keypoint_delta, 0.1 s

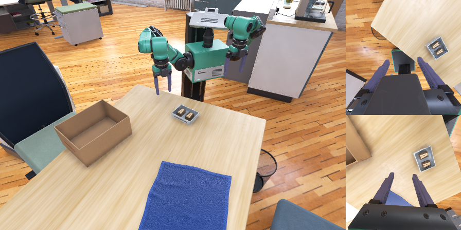R -47 577 827, 3 100 -1, 92 -3 40, 52. L 310 532 933, 0 100 0, -94 0 -34, 80. Camera 1551, 0 67 75, 100 0 0

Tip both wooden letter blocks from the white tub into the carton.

R493524500527502496495499497 L499500500500500500500501500
